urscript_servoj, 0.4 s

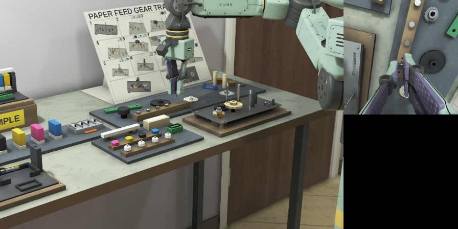R joints 39 110 -84 101 -69 92 -39, 700 121 78, -1 0 -100, 98 22 -1, 8. Torso joints 553. Base. Camera -505 1156 570, 72 -61 -34, -64 -77 1
servoj([0.6803, 1.9214, -1.4614, 1.7585, -1.2019, 1.6115, -0.6889])
rq_move(239)
set_torso([0.553])
set_base([0.000, 0.000, 0.0000])

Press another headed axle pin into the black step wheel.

servoj([0.8092, 1.9467, -1.2838, 1.9107, -1.1177, 1.6970, -0.5274])
rq_move(255)
set_torso([0.552])
